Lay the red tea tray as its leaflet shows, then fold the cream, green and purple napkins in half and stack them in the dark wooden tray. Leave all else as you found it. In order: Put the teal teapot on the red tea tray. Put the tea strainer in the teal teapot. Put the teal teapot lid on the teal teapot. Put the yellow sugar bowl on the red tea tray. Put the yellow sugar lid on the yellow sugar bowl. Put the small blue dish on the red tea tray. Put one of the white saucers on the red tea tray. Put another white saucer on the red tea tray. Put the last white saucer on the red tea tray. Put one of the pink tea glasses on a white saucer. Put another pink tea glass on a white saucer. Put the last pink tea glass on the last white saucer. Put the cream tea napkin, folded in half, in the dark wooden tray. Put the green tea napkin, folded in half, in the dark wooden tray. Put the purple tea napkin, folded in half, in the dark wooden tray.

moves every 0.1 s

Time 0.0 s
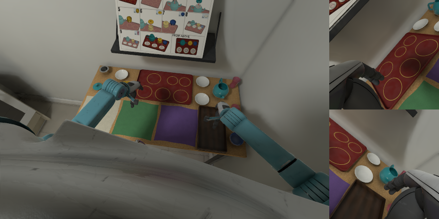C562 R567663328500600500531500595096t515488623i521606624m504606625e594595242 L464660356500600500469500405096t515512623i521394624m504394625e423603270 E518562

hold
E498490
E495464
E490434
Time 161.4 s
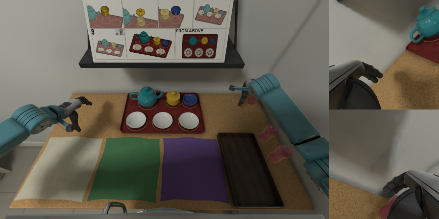C552 R598623368508599515545483588085t515498624i521598625m504597625e601588269 L412629342501598517491517402096t516518619i521389621m504388622e378574245 E500552

R540497515500496500500t500503500i500495500m500497500
R536500515500497500500t500503500i500499500m500499500
R532502514499497500500t500507501i500497501m500497500
R528502513499497500500t500501500i500499500m500499500
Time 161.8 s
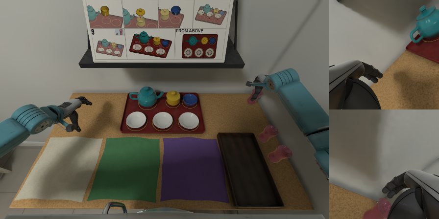C552 R613623374507599513541485590076t515503625i521594626m504594625e605582272 L412629342501599517491517402096t516518619i521389621m504388622e378574245 E500552

R525502511500498501500t500504500i500497500m500498500
R521502509500498501500t500498500i500501500
R517501507499498500500t500501500i500501500
R509500504t500498500i500499500
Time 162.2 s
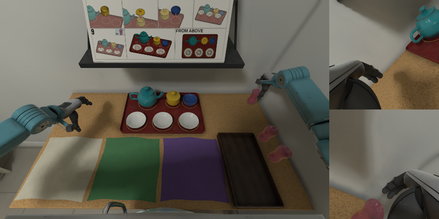C552 R621623378505599513538486591076t515503625i521594626m504593625e605577277 L412629342501599517491517402096t516518619i521389621m504388622e378575245 E500552

R503500502
hold
hold
R501503502i500499500m500499500
R502506504t500502500
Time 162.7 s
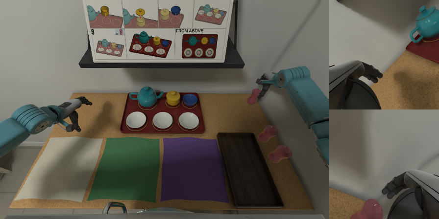C552 R621624379505599513538486591076t515502625i521592626m504593625e604577278 L413629342501598517491517402096t516518619i521389621m504388622e378574245 E500552

R502508505t500501500m500498500
R502509505t500501500m500499500
R501510505501500500500t500505500i500497500m500498500
R501510503t500499500i500501500m499500500
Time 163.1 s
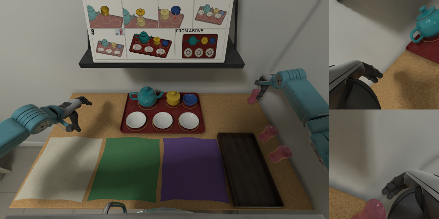C552 R622627380505599513538486591073t515503625i521591626m504591625e601576281 L412629342501599517491517402096t516518619i521389621m504388622e378574245 E500552

R501510501t500503500i500499500m500498500
R501509501t500499500
R500508501t500502500i500499500m500499500
R500506501t500506500i500497500m500498500
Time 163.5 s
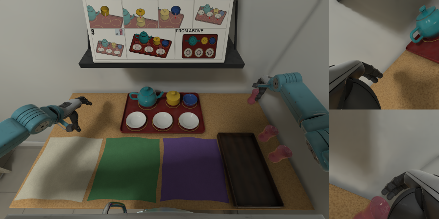C552 R623632381505599513538486591070t515505625i521590626m504590625e600576282 L412629342501599517491517402096t516518619i521389621m504388622e378574245 E500552

R500504500t500511500i500494500m500496500
Rt500498500i500500499m500500499
Ri500502500m500501500
Ri500503500m500502500
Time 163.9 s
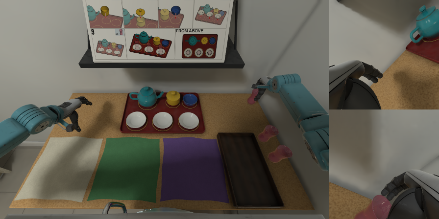C552 R623633381505599513538486591066t515507625i521588625m504588625e599576282 L412629342501599517491517402096t516518619i521389621m504388622e378574245 E500552

Rt500501499i500496500m500497500
Rt500509500i500490500m500491500
Rt500511500i500489500m500488500
Rt500511500i500488500m500488500
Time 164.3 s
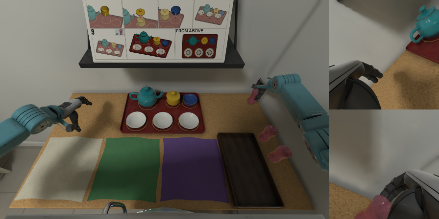C552 R623633381505599513538486591053t515513625i521581626m504581625e599576282 L412629342501599517491517402096t516518619i521389621m504388622e378574245 E500552

Rt500510500i500489500m500489500
Rt500508500i500495500m500495500
Rt500501500i500499500m500501500
R500500500t501506499i500497499m500500499
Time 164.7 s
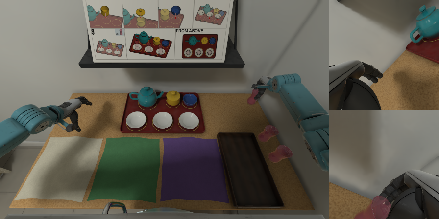C552 R623633381505599513538486591043t515517625i521575626m504575625e599576282 L412629342501599517491517402096t516518619i521389621m504388622e378574245 E500552

Rt501510498i500494499m500498499
hold
Rt500511498i500491499m500494499
hold
hold
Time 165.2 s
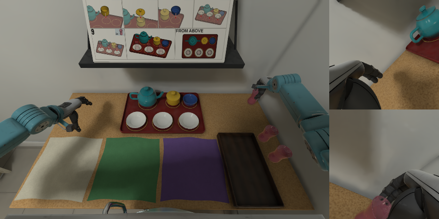C552 R623633381505599513538486591042t515517624i522573626m504574625e599576282 L413629342501599517491517402096t516518619i521389621m504388622e378574245 E500552

Rm500496499
hold
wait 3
R499495499
R498489498
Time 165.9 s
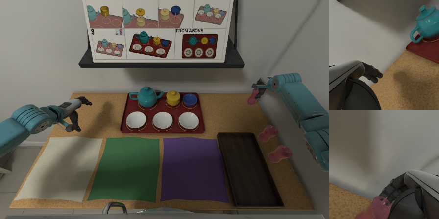C552 R622631381505599514538485591042t515517624i522573626m504574625e600576282 L412629342501599517491517402096t516518619i521389621m504388622e378574245 E500552

R495484495t502512498i499493498
R492482492
R483485488500498500500e514505484
R474490483500497500500
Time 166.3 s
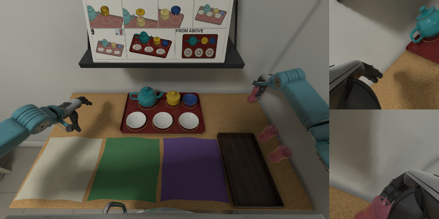C552 R618625378506599514537485592042t516517624i521573625m504574625e604578276 L413629342502599517491517402096t516518619i521389621m504388622e378574245 E500552

R467496479499496500500
R462498477499496501500
R459499476500496501500
R458499475500495500500
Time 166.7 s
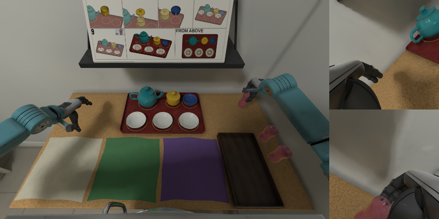C552 R600623367505599514531485594042t516517624i521573625m504574625e607584267 L412629342502599517491517402096t516518619i521389621m504388622e378574245 E500552

R458499475499495500500
R457499476499494500500
R455500480500493501500
R453500484500491501500
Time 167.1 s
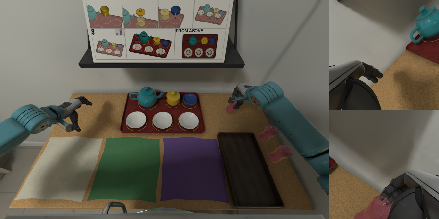C552 R581623358503599515522485596042t516517624i521573625m504574625e606588261 L412629342501599517491517402096t516518619i521389621m504388622e378574245 E500552

R452500487499490500500e492506501
R452500488499489500500
R453500489500489500500t500511498
R453500489500488500500
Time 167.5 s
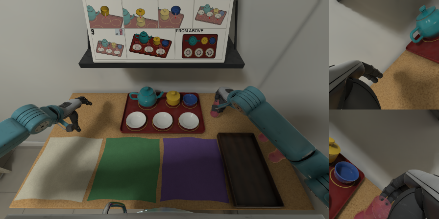C552 R560623352501599515506485599042t516517624i521573625m504574625e601592262 L412629342501599517491517402096t516518619i521389621m504388622e378574245 E500552

R452500489500488501500
R452500490500489501500
R452500491499489500500
R452499493500489500500
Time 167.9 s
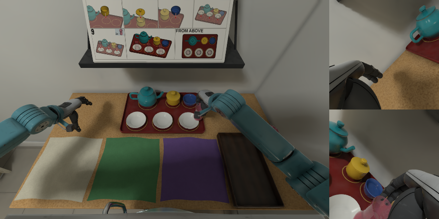C552 R539623348499599514489486598042t515517624i521573625m504574625e593595265 L412629342501599517491517402096t516518619i521389621m504388622e378574245 E500552

R451500496500488501500
R451500499500488501500e477500516
R451500500500488500500
R451499500500488500500
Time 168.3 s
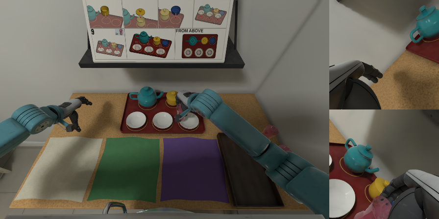C552 R518623348496599514471486595042t515517624i521573625m504574625e583596272 L412629342501599517491517402096t516518619i521389621m504388622e378574245 E500552

R451499500500488500500
R452500501500488501500
R452500501500488501500
R452499500500489500500
